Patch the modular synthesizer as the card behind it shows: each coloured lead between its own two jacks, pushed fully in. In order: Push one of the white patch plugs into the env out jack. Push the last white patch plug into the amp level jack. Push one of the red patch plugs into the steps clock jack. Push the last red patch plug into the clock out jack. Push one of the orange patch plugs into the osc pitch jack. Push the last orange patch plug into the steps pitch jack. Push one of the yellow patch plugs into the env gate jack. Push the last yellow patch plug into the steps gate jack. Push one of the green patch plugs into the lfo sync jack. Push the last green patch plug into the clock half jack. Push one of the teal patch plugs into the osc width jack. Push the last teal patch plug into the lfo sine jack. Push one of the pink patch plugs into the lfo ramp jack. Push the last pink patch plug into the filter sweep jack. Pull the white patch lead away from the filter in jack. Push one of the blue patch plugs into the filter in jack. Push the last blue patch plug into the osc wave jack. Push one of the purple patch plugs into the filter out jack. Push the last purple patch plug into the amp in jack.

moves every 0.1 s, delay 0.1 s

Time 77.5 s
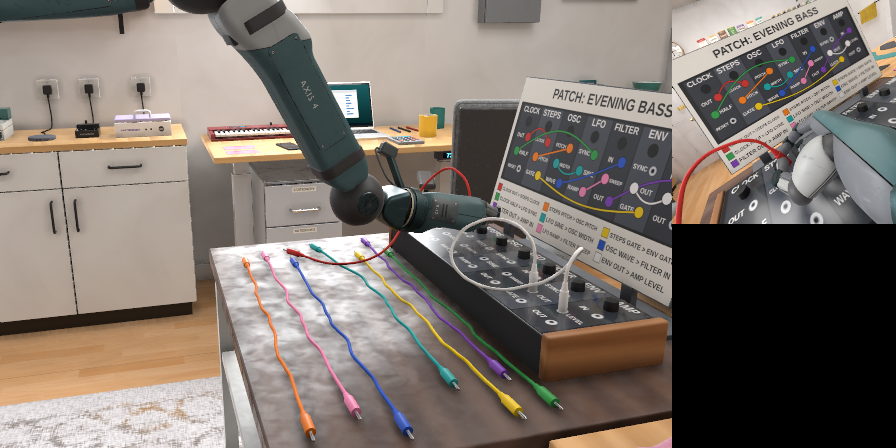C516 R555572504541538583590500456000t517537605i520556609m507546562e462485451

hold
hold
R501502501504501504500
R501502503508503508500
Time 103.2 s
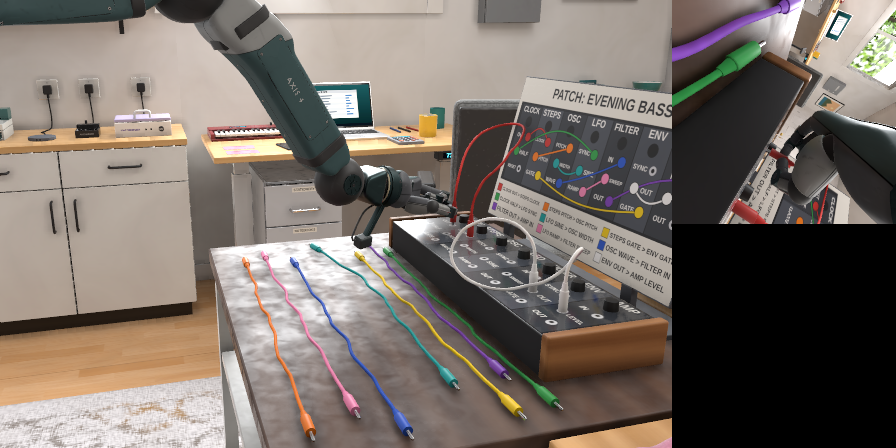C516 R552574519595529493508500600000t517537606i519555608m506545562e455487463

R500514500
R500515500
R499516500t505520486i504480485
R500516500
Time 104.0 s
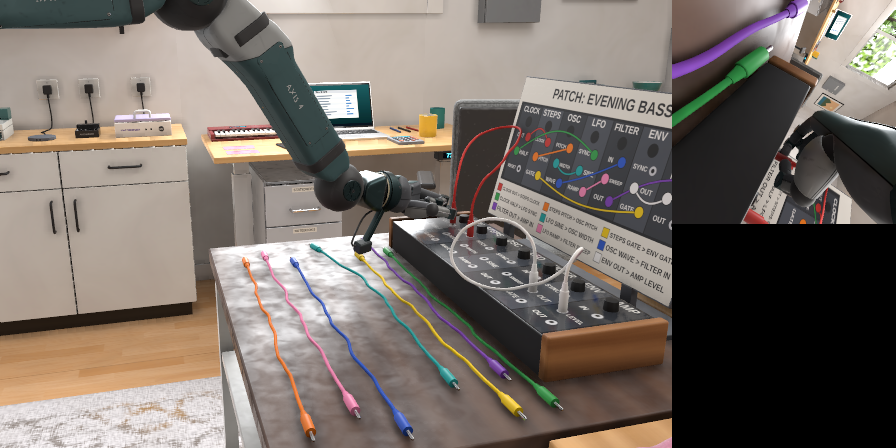C516 R552575519595529493508499600000t513537605i519554608m506545562e455490463

R500502500t501500500i500499500
R501501500t500498500i500502500
R501500500t500496500i500504500
R501496500i500504499
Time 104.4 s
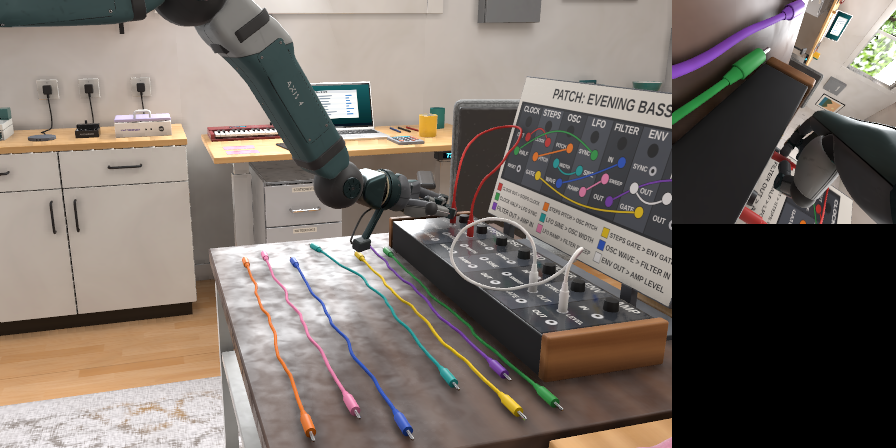C516 R551575519595530493508500600001t513535606i519556609m506545562e455488463

R501492500
R500489500t500498500
R500489500t500499500
R500492500t503501500i500502500m500499505
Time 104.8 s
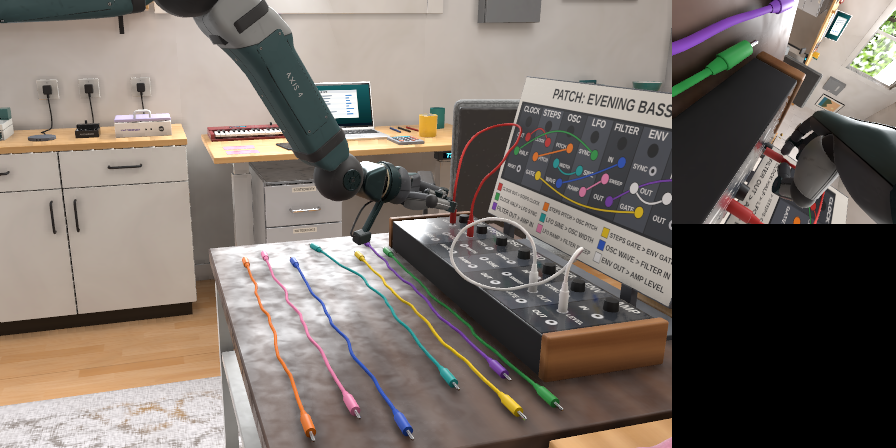C516 R551571519595530493508500600005t512532606i519559608m506545562e455485463

R500498500m500498507
R500500500t504502501i499502500m500499508
Rm500500506
Rm500500505
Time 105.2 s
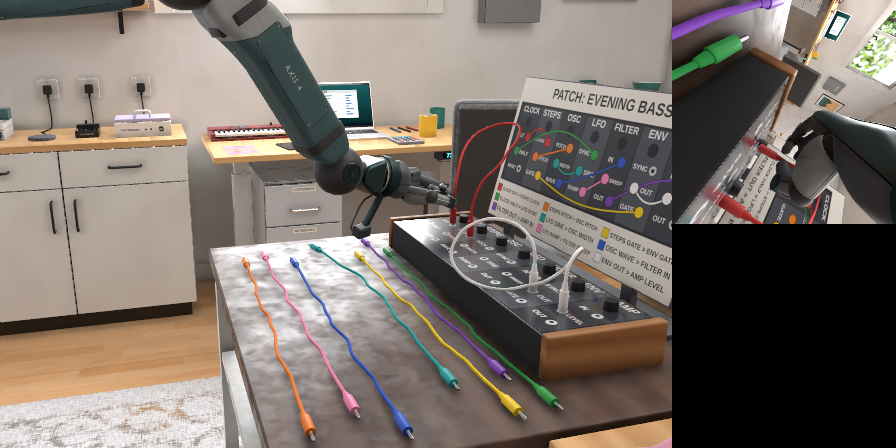C516 R551570519595530493508500600004t516533606i518561608m506543570e455483463

Rt501500500m500500502
Rt501504500i501495500m500500502
hold
R500502500i501495500
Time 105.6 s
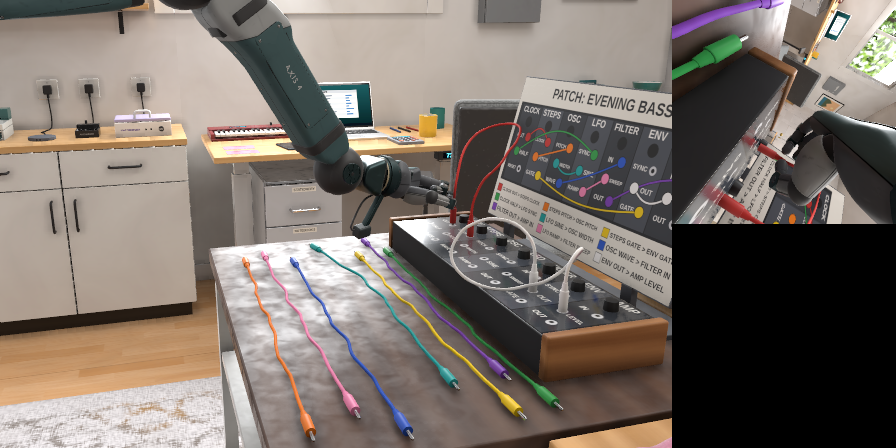C516 R551570519595530493508500600002t517535607i518560608m506543573e455483463

Rt500502500i500495500
Rt500497500i500495500
R500504500i500495500
R500507500i501495499
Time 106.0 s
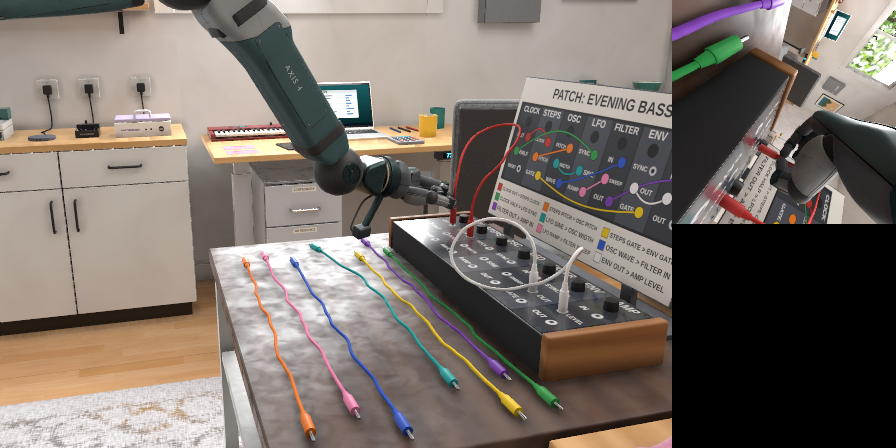C516 R551570519595530493508500600000t517536607i519554608m506543574e455483463

R500508500i501495499
R500508499t501505498i501496498
R500511499i501496497m500500499
R500512499t502506497m500500498
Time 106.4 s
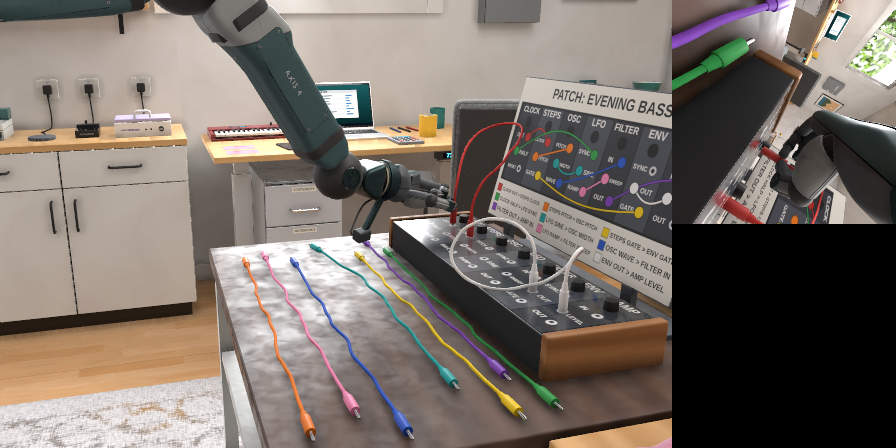C516 R551571519595529493508500600000t516534606i519552609m506543574e455485463

R500513500i501494495m500500497
R500514500t504506498i501493495m500500497
R499514500
R500511500t505508497i502492495
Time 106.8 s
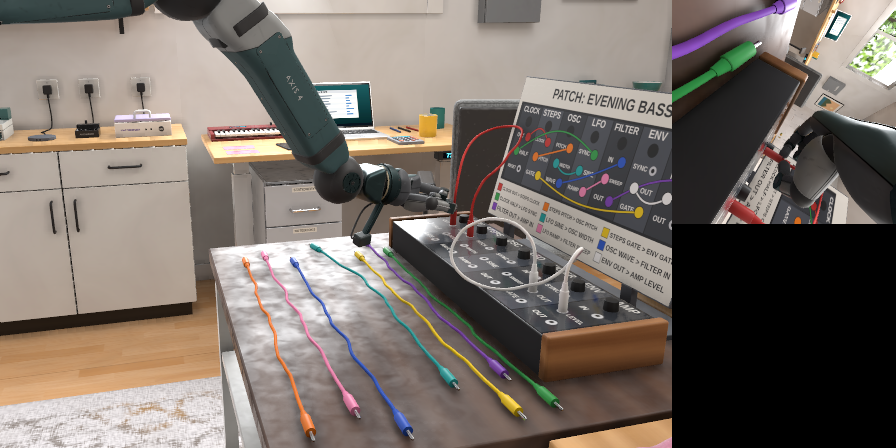C516 R552573519595529493508500600000t513535606i519553608m506544571e455487463

hold
Rt505509496i501491495m500500499
Ri500490494
Rt506510495i501489493m500500498
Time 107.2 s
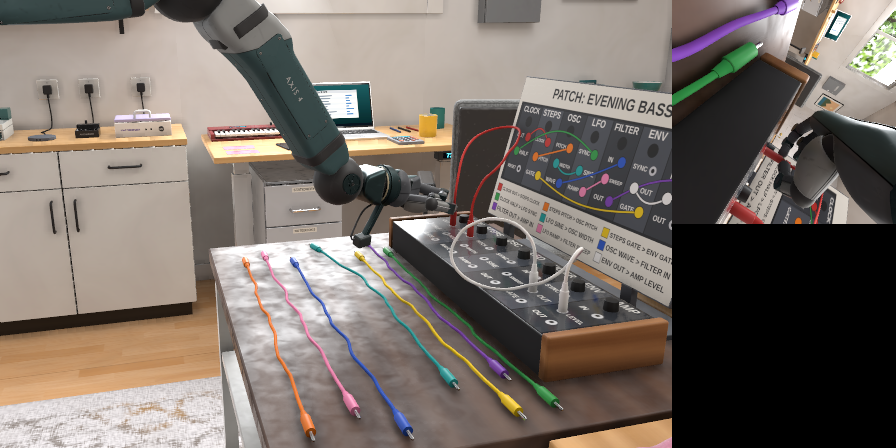C516 R551573519595529493508500600000t512535606i520553609m506544570e455487463

hold
R500506500i502490494m500500499
R500502500t507505498i501498497m500500502
R500500500t506499500i500506499m500501504
R500501500500500500500t505497501i499509499m500500506
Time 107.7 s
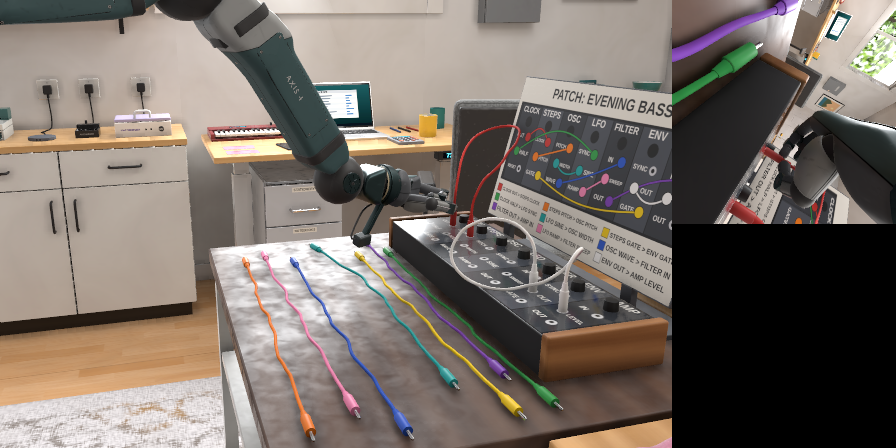C516 R552573519595529493508500600000t513535606i519553608m507544569e455486463

R500502500t504497501i498509500
Rt502497500i499505500
R500499500i499501500
R500497500
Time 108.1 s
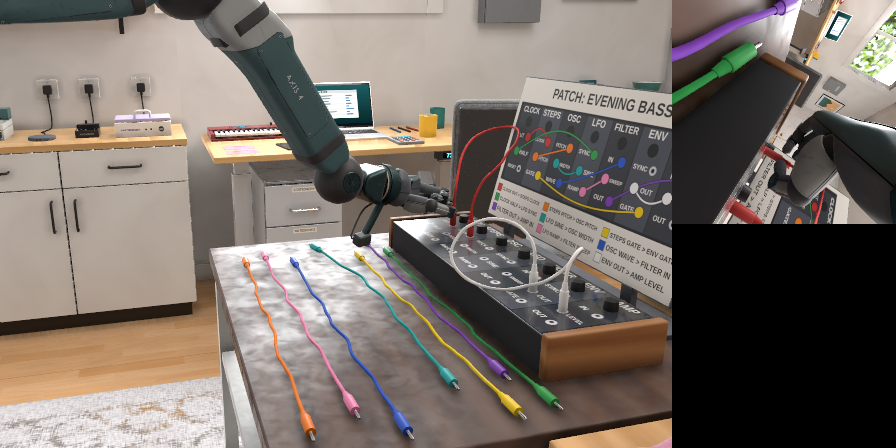C516 R551573519595529493508500600006t518532607i518562607m507544574e455486463

R500496500t499500500
Rt499501500
hold
hold
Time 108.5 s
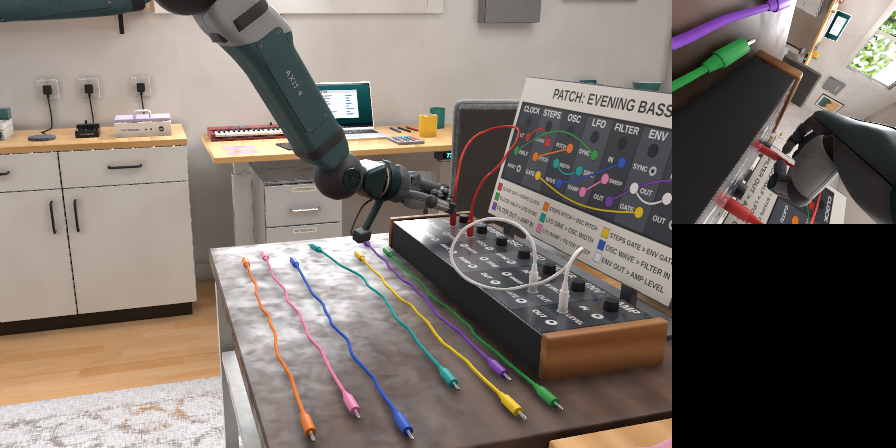C516 R551571519595529493508500600006t518532606i518562608m507544574e455485463

R499494500
R496485501t500498500i500501500
R489477501501499502500
R481474501502500505500
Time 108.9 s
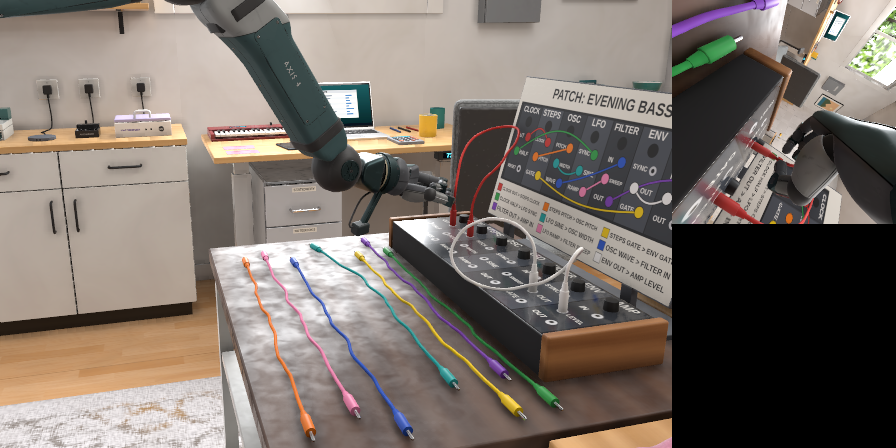C516 R550567519595530493507500600006t518531606i518562608m507544574e454482463

R473475500503500509500
R467478496504501512500
R467484482505504513500
R471490467505507514500
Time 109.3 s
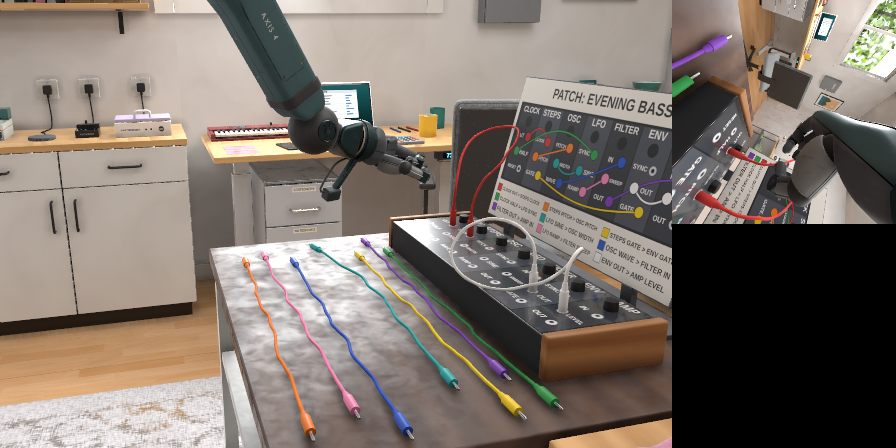C516 R538557518590542494508496600008t517530606i518563608m507544574e448466462

R476495456505509514500
R479498452505510513500
R481500449505511512500
R483500447505512512500
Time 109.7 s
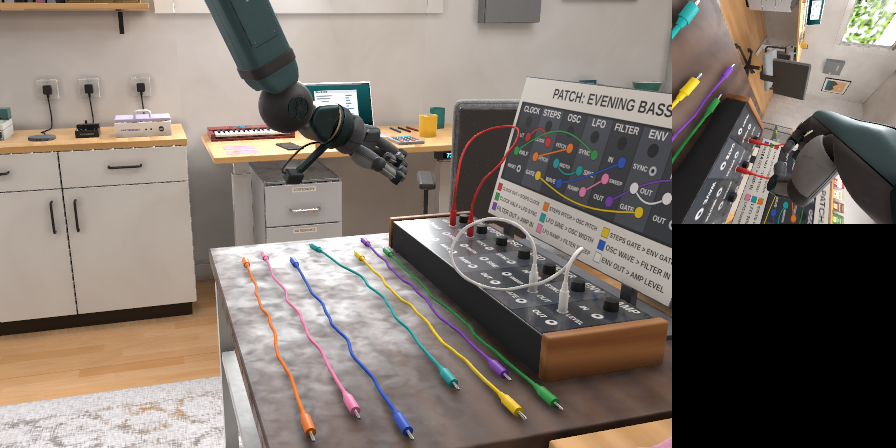C516 R528555503581557489519492598008t517530606i518563608m507544574e444451454

R484501445505513511500
R485502445504513511500
R486502444504514511500
R487502444505515510500
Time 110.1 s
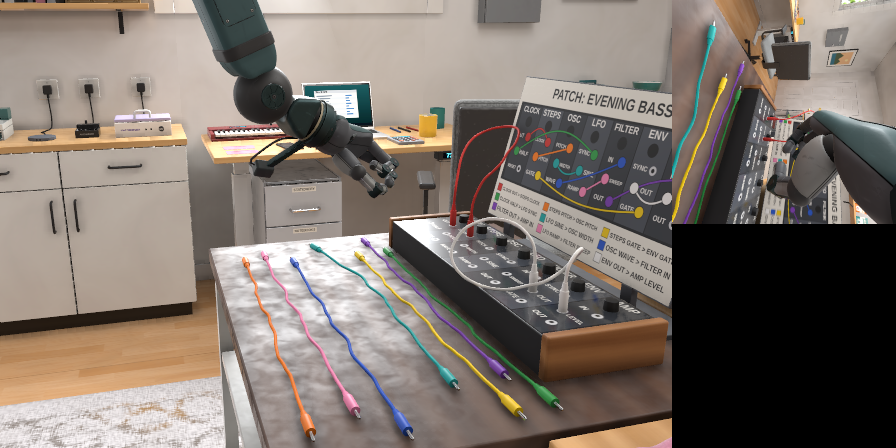C516 R520556479566572479540490591008t517530606i518563608m507544574e441442445

R487502443505516509500
R488503443505516509500
R488503444505517509500
R488504444505517509500
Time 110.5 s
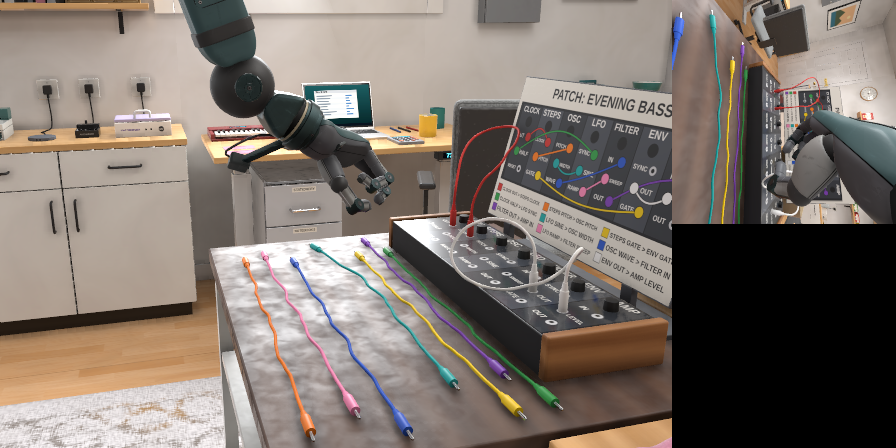C516 R514557456551582472560490579008t517530606i518563608m507544574e438436435

R488504445505517508500
R488505446505518508500
R488505446506518507500
R488506447505518506500
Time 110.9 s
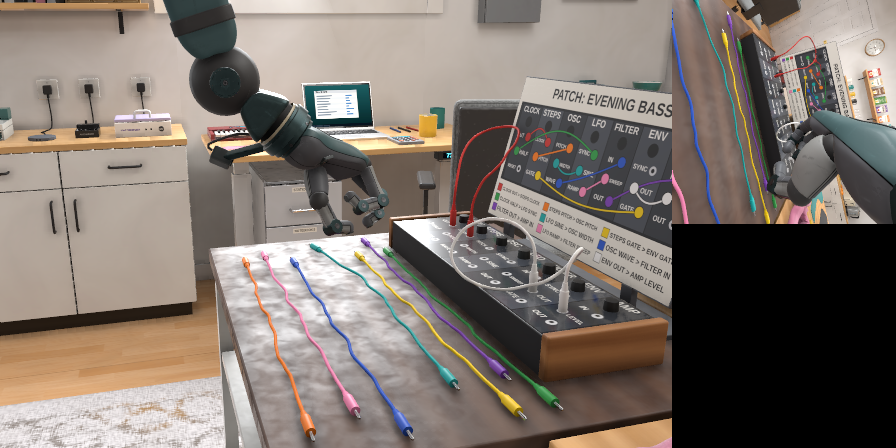C516 R508558434533589469579492561008t517530606i518563608m507544574e436433426

R489507448505518506500
R488509448505518506500
R488510449505518506500
R488513449505518505500
